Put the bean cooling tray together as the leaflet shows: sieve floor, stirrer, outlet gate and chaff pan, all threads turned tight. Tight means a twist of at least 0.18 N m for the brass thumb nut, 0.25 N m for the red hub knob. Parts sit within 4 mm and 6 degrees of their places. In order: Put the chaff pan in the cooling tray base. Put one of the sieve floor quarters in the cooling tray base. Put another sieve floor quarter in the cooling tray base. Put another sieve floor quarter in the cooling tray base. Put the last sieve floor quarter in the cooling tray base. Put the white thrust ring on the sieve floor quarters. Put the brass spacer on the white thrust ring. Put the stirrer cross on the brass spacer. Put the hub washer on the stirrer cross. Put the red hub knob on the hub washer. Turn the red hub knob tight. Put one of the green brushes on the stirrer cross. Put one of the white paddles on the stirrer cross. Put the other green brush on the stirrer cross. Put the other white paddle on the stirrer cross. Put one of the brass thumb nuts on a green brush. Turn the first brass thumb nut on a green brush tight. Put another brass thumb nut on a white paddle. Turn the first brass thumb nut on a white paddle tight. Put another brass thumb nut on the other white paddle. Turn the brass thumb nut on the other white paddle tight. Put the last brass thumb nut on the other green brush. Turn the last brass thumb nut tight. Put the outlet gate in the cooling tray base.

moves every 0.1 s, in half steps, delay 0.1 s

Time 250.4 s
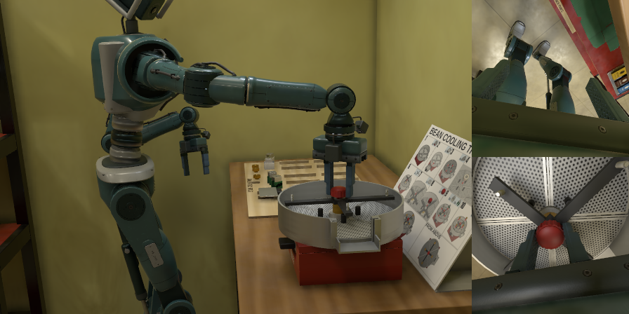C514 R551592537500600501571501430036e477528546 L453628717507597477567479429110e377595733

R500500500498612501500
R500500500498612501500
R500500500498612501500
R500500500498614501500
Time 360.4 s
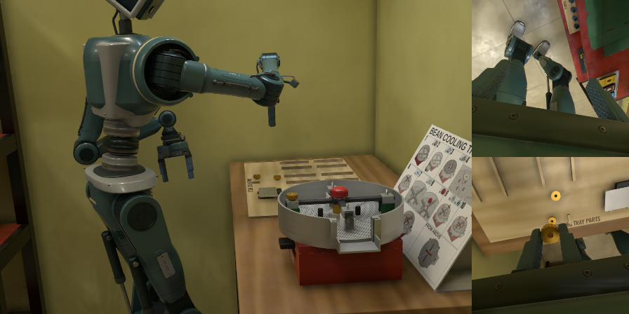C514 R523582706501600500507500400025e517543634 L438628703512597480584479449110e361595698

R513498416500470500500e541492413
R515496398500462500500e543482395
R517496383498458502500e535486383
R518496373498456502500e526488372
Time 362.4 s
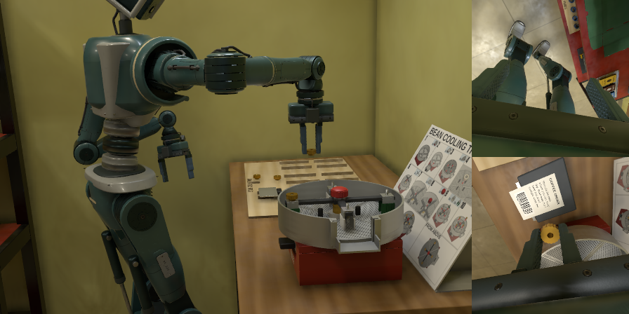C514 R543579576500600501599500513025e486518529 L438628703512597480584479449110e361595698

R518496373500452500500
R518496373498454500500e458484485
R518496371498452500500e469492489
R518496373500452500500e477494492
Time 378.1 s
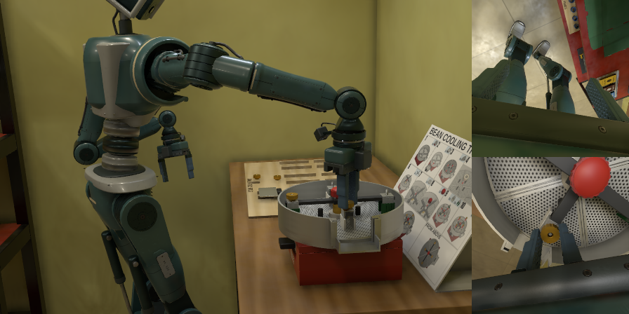C514 R551592517499600501569500573025e480516526 L438628703512597480584479449110e361595698

R500502500500546500500
R500502500498588502500
R500502500498610502500
R500502500498614500500
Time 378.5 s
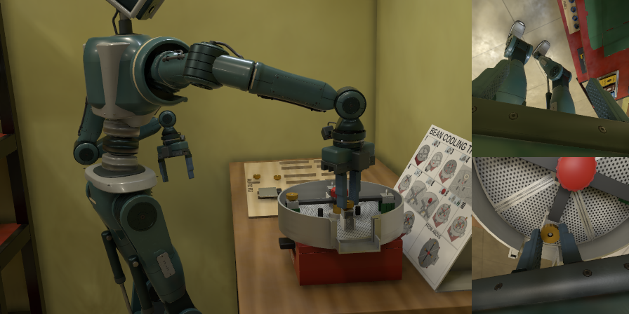C514 R551592517499600501596501528025e481515526 L438628703512597480584479449110e361595698

R500502500498614500500
R500500500498614502500e500504500
R500500500498614502500
R500500500498614500500
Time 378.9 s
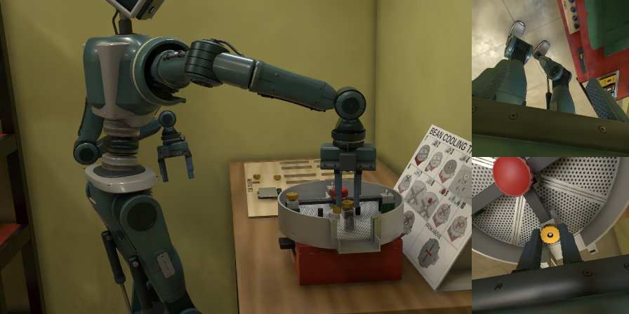C514 R551592517499600501590501457025e480515526 L438628703512597480584479449110e361595698

R500500500498614500500
R500500500498614500500
R500500500498616500500
R500500500498616500500e502500500
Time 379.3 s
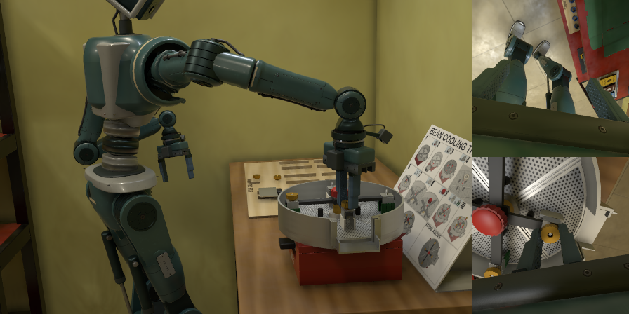C514 R551592517499600501520501402025e481514527 L438628703512597480584479449110e361595698

R500500500498614500500
R500500500498614500500
R500500500498614502500
R500500500498614502500
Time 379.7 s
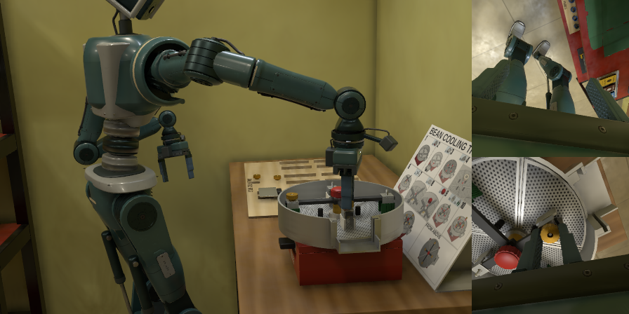C514 R551592517499600502441501419025e481513527 L438628703512597480584479449110e361595698

R500500500496616502500e500504500
R500500500496616500500
R500500500498614500500
R500500500498612502500
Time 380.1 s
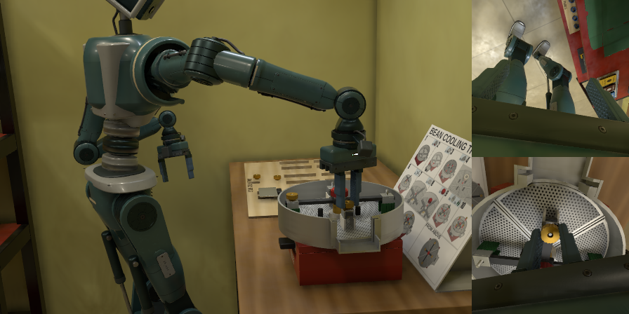C514 R551592517500600501402500480025e481513527 L438628702512597480584479449110e361595698

R500500500498614502500
R500500500498616502500
R500500500498614502500
R500500500498606500500
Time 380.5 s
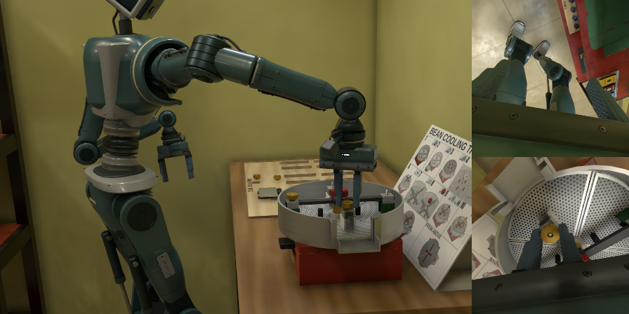C514 R551592517499600501425499566025e482512527 L438628703512597480584479449110e361595698

R500500500500570500500e500506498
hold
hold
hold
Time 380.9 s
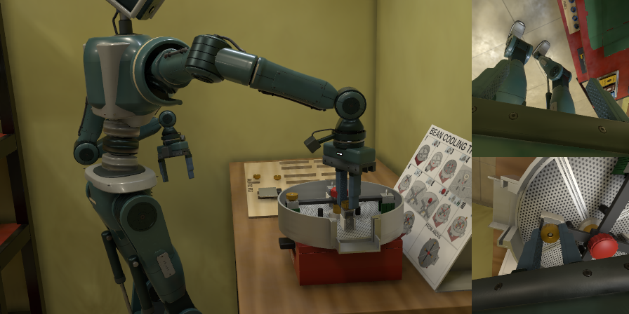C514 R551592517499600501448499586025e482512527 L438627703512597480584479449110e361595698

R500500500500500500510
R500500500500500500508
hold
hold
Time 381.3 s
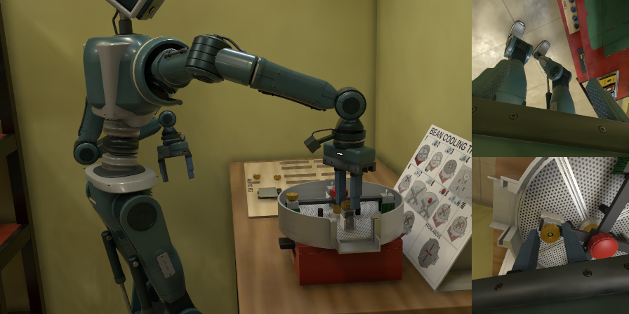C514 R551592517499600501448499586033e482512527 L438628703512597480584479449110e361595698

R500500500500476500500
R500500500502432500500
R500500500502398500500
R500500500502386500500
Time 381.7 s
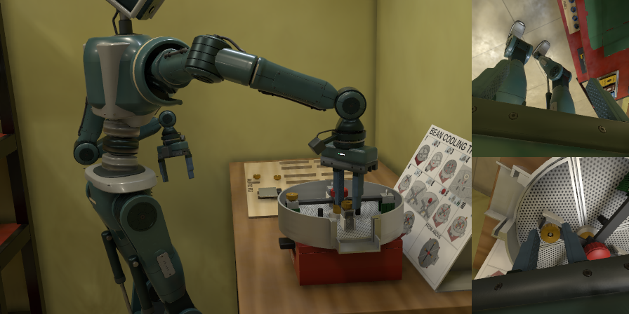C514 R551592517499600501418498557033e482513527 L438628703512597480584479449110e361595698

R500500500500384500500
R500500500500384500500
R500500500502386500500
R500500500502386500500
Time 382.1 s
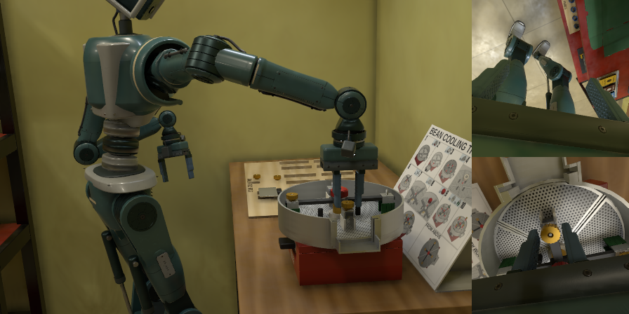C514 R551592517499600501405499468033e482513527 L438628703512597480584479449110e361595698

R500500500502386500500e494510497
R500500500502386500500
R500500500502386500500
R500502500502386500500
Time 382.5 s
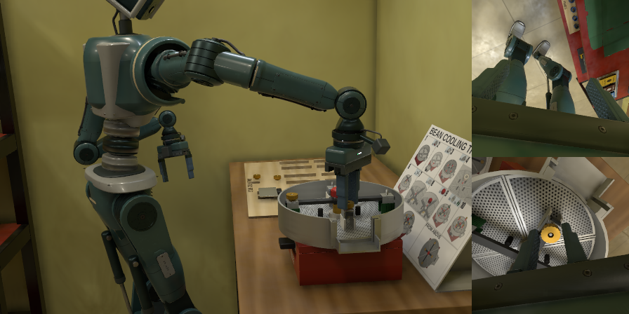C514 R551592517499600501460500408033e481514527 L438628703512597480584479449110e361595698

R500500500502386500500
R500500500502386500500
R500500500502386498500
R500500500502384498500
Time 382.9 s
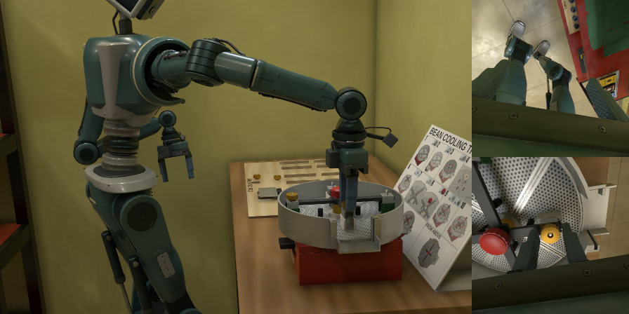C514 R551592517499600501541501409033e481514527 L438628703512597480584479449110e361595698

R500500500502386500500e498508498
R500500500502384500500
R500500500502386500500
R500500500500386500500
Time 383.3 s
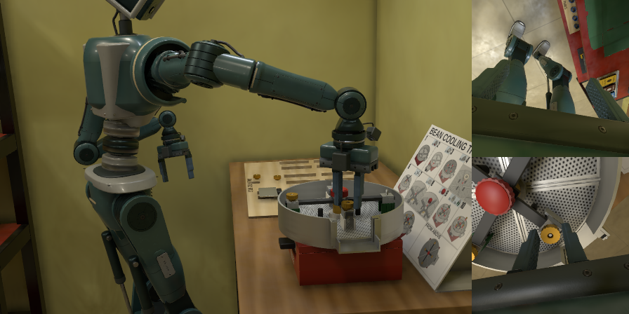C514 R551592517499600501595501469033e481515526 L438628703512597480584479449110e361595698

R500500500500386500500
R500502500502384500500
R500502500502386500500e500508498
R500500500502386500500
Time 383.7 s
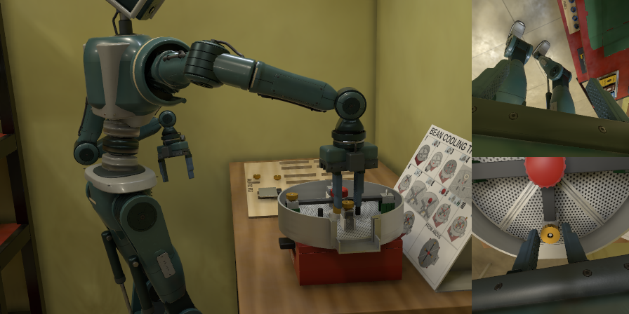C514 R551593517499600501592501540033e480516526 L438627703512597480584479449110e361595698

R500498500502412500481
R500500500500454500500
R500500500
hold
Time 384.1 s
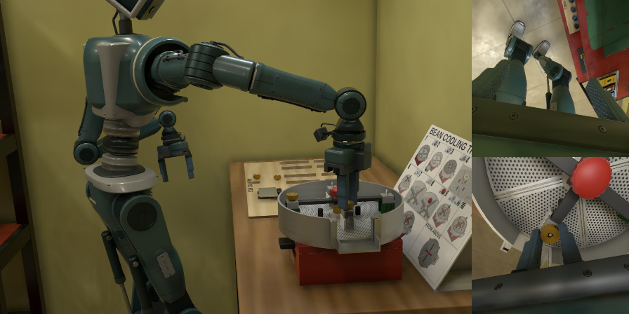C514 R551592517499600501568500573025e480516526 L438628703512597480584479449110e361595698

R500500500500528500500
R500500500500574500500
R500500500498610500500
R500500500498622502500e498504500
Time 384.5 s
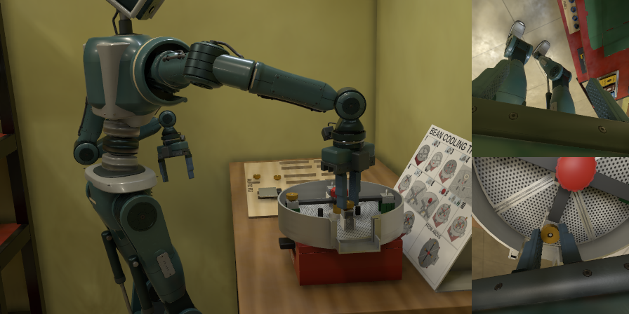C514 R551592517499600501597500525025e480515526 L438628703512597480584479449110e361595698

R500500500498622502500
R500500500498622500500
R500500500498622500500
R500500500498622500500
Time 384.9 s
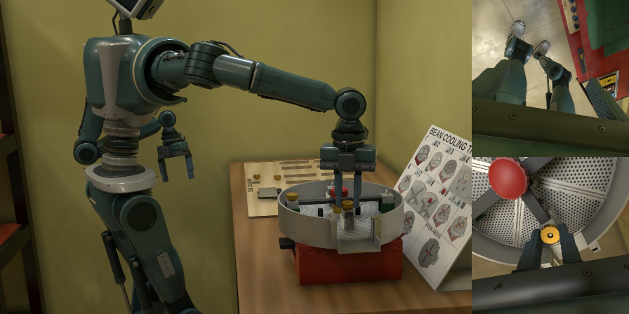C514 R551592517499600501587501450025e480515526 L438628703512597480584479449110e361595698

R500500500498622500500
R500500500498622500500
R500500500498622500500e500500500
R500500500498624500500
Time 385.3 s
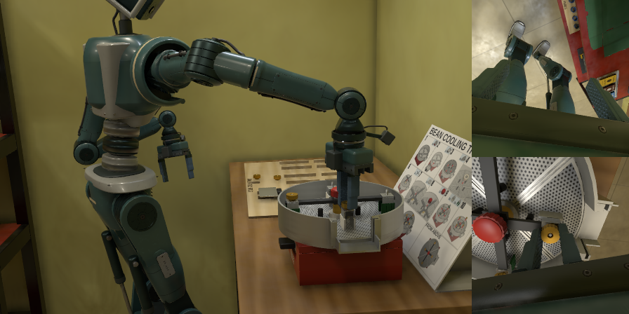C514 R551593517499600501516501401025e481514527 L438628703512597480584479449110e361595698

R500500500498624500500
R500500500498622500500
R500500500498622502500
R500500500498622502500e502504500
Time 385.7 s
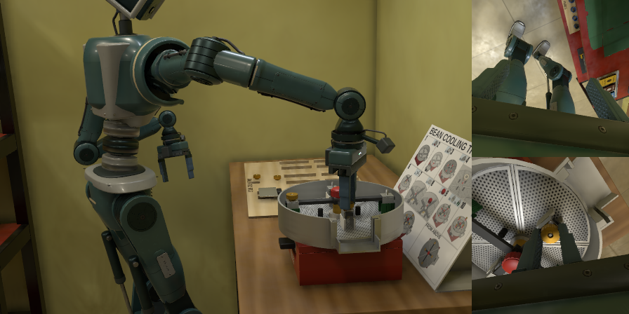C514 R551593517499600502434501425025e481513527 L438627703512597480584479449110e361595698

R500500500496622502500
R500500500496622502500
R500500500498602502500
R500500500500562500500
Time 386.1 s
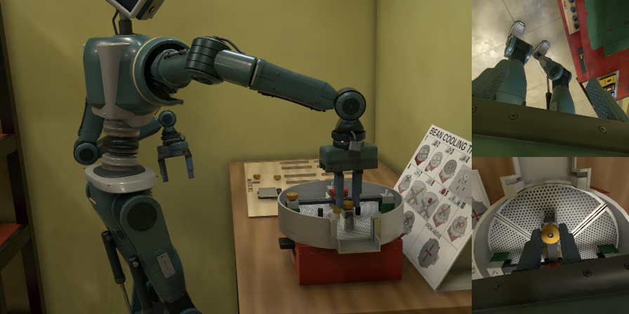C514 R551593517499600501400499504025e481513527 L438628703512597480584479449110e361595698

R500500500500534500500
R500500500500524502500
R500500500500524500500
R500500500500524500500
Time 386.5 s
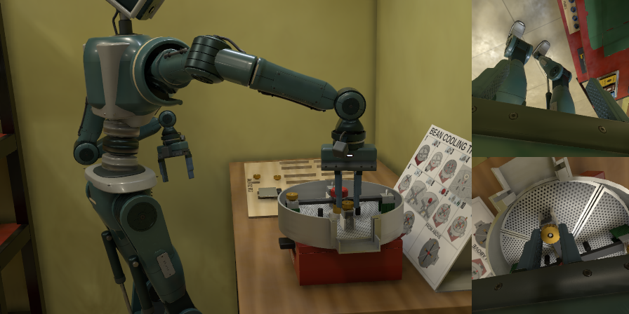C514 R551593517499600501402499522025e481513527 L438628703512597480584479449110e361595698

R500500500500520502500
R500500500500514500500
R500500500500510500500
R500500500500510500500
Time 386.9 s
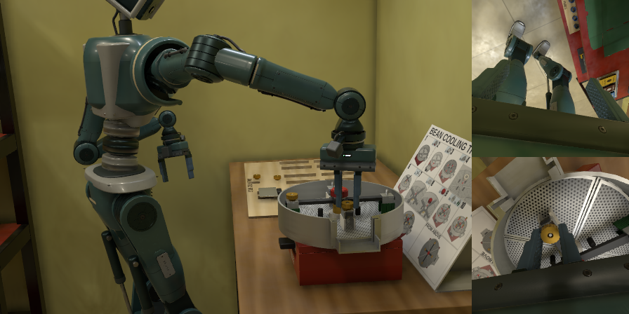C514 R551593517499600501405499531025e481512527 L438628703512597480584479449110e361595698

R500500500500498500500
hold
hold
hold
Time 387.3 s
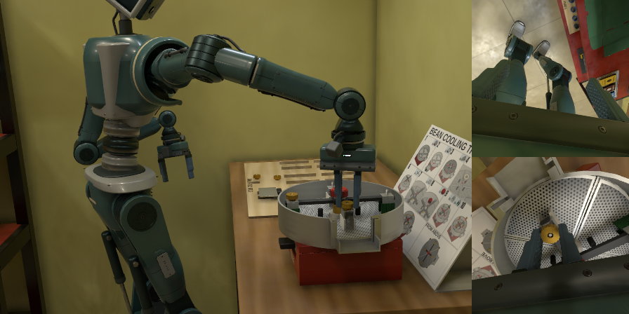C514 R551593517499600501404499530025e481512527 L438628703512597480584479449110e361595698

hold
R500500500500498500510
hold
hold
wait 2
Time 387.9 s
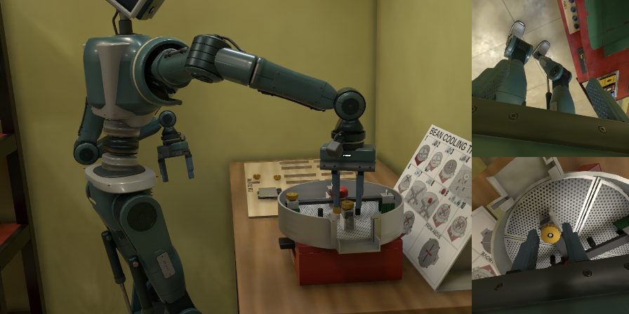C514 R551593517499600501404499529035e481512527 L438628703512597480584479449110e361595698

hold
R500478502500498500500
R499456508500492498500
R491446543500474498500
R481454583500458500500
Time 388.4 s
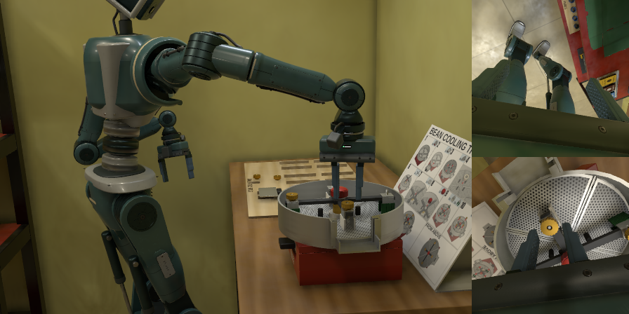C514 R551585520500600501402500521035e478509526 L438627702512597480584479449110e361595698

R476474611500452500500
R473494622500452500500e488492497
R472506626500456502500e498504498
R474508628500456502500
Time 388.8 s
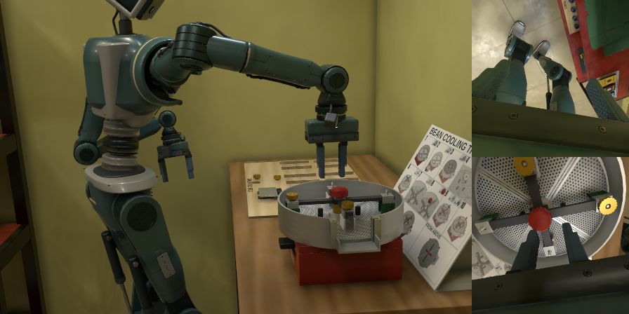C514 R544583548500600500402500483035e475507526 L438627702512597480584479449110e361595698

R474510628500456500500
R472510626502458500500
R472510628502458502500
R472510626500458502500
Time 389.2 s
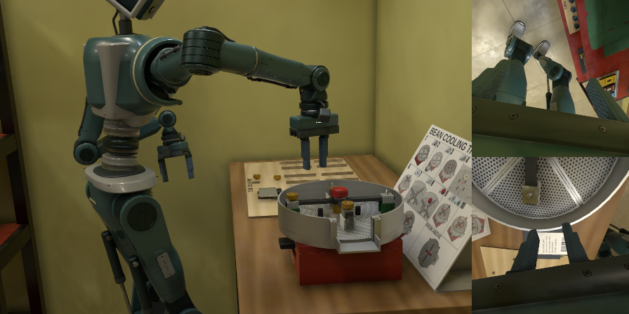C514 R538585575499600500412500453035e481510527 L438627703512597480584479449110e361595698

R474510626500456500500
R474510626502456500500
R472512628502458500500
R472514626500458500500
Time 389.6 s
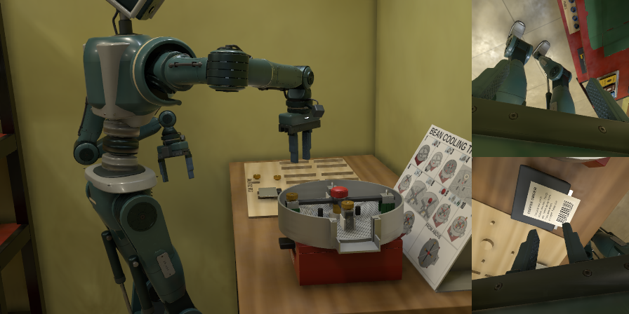C514 R532587602500600500431500428035e495523534 L438627702512597480584479449110e361595698

R472516628500456500500e581582574
R474516626500456502500
R474518626500458500500
R472522626500458500500
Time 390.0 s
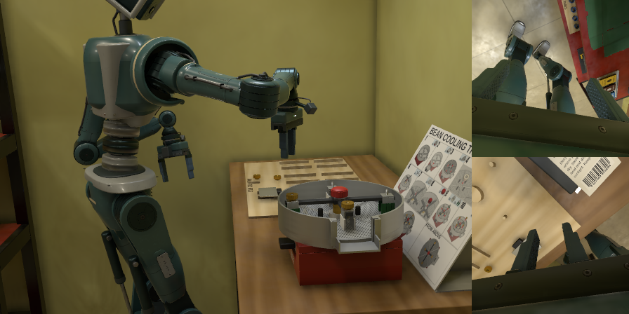C514 R526590628500600500457500410035e511540552 L438628702512597480584479449110e361595698

R472524626500456500500
R471524624502458500500
R471524624502458500500
R471524624500456500500
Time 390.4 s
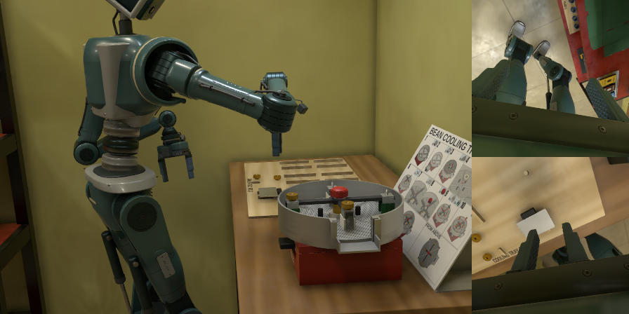C514 R521595651500600500483500401035e520551577 L438627703512597480584479449110e361595698

R473524624500456500500
R474526626502458500500
R473526624502458500500
R471526624502456500500
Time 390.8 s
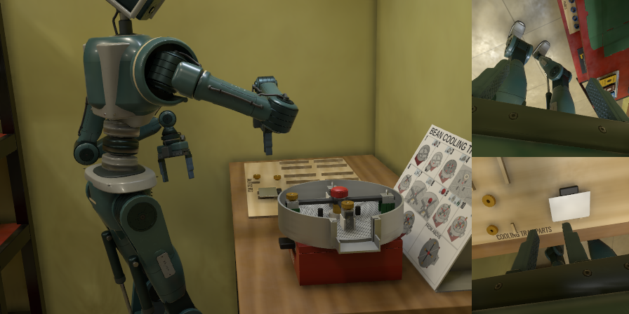C514 R514601681500600499519499402035e521555603 L438627703512597480584479449110e361595698

R471526624502456500500
R475528619502460500500
R478536607502464500500
R482546589502468500500
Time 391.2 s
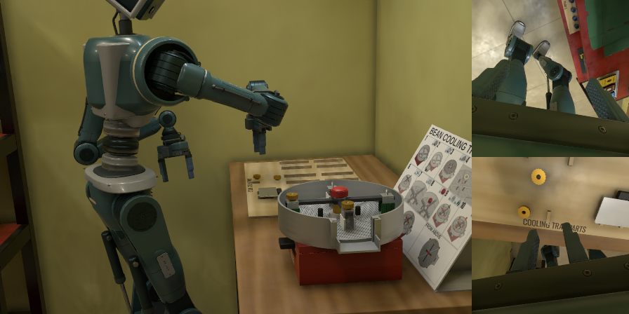C514 R509606702500600499543499410035e515555627 L438628703512597480584479449110e361595698

R488552558502480500500
R495548529502490500500
R499532510
hold
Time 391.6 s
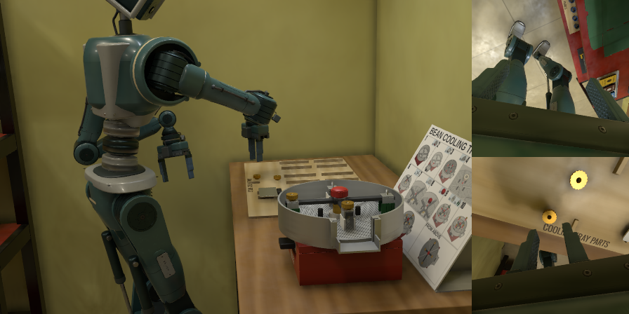C514 R507615711500600499553500415035e510557635 L438628703512597480584479449110e361595698

R502502500
hold
hold
hold
R500520500
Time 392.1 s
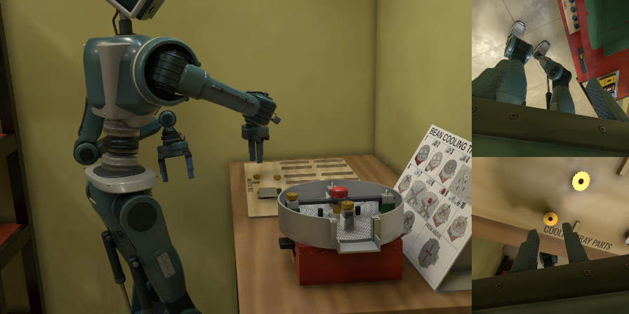C514 R507615710500600500552500415035e510557635 L438628703512597480584479449110e361595698

R500540500
R500552498
R500550498
R500546500
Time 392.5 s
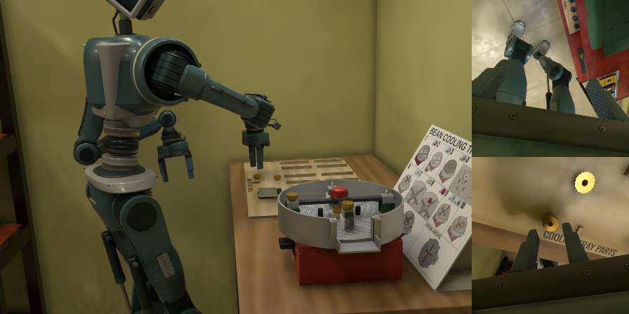C514 R508625710500600500552500415035e508560636 L438628703512597480584479449110e361595698

R498540500
R500524500
R500508500
hold
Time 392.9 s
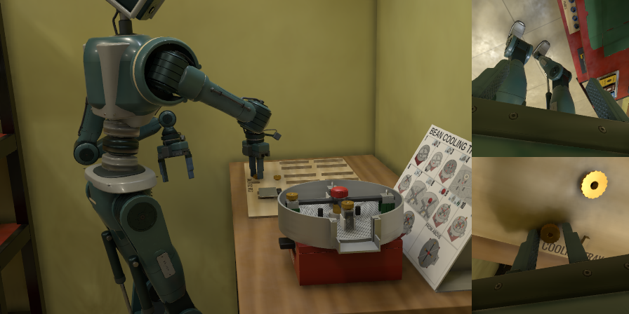C514 R507630710500600500552500415035e506562636 L438628703512597480584479449110e361595698

R500500500500500500480
hold
hold
hold
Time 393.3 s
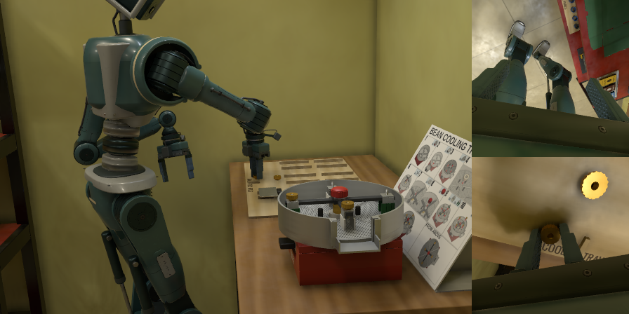C514 R507630710500600500552500415026e506562636 L438628703512597480584479449110e361595698

hold
hold
R500478498500494500500
R503452492500486500500
R512434460500468500500
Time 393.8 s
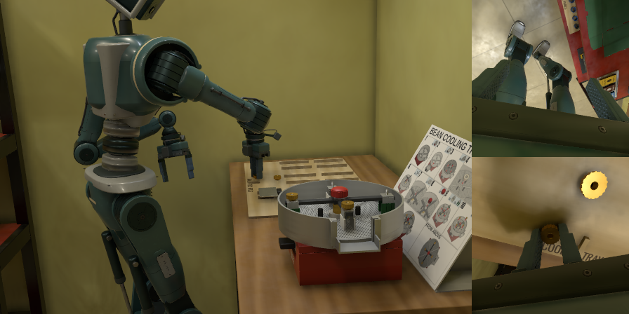C514 R508626710500600500556500417025e508560635 L438628703512597480584479449110e361595698

R522430425500452500500
R529442396500444500500
R531454382498444502500
R532464374496446502500
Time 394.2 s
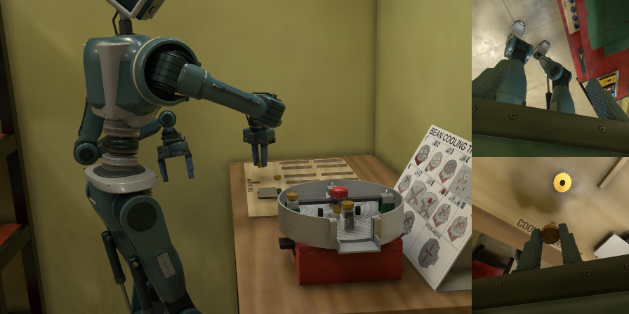C514 R512614694501600501580500439025e520555615 L438628702512597480584479449110e361595698

R534466373498446502500
R532468374498446502500
R534468373498446500500
R535468375498446500500
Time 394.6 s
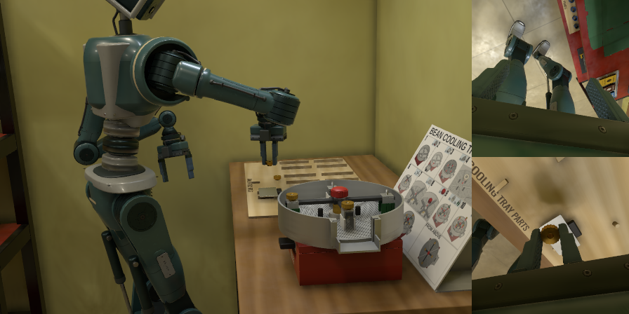C514 R519607667500600500597500474025e524548588 L438628703512597480584479449110e361595698

R533468376500448502500
R534466373500448502500
R534466373498446500500
R535468375498446500500
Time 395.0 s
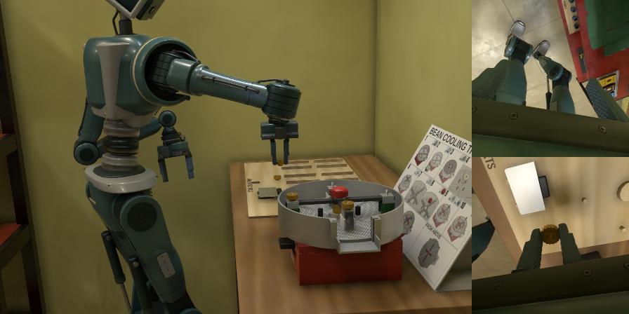C514 R528599638500600501598500518025e518539563 L438628702512597480584479449110e361595698

R533468376498448502500
R535468375500448502500
R535466375500446500500
R533468376498446500500
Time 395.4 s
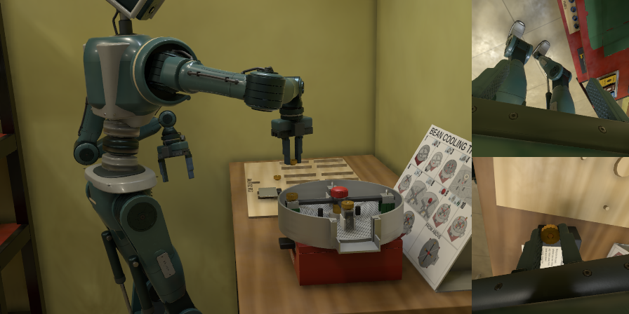C514 R534593615500600501587500549025e505529542 L438628702512597480584479449110e361595698

R535468375498446500500
R535468375500448500500
R535466375500446500500
R533468376498446500500
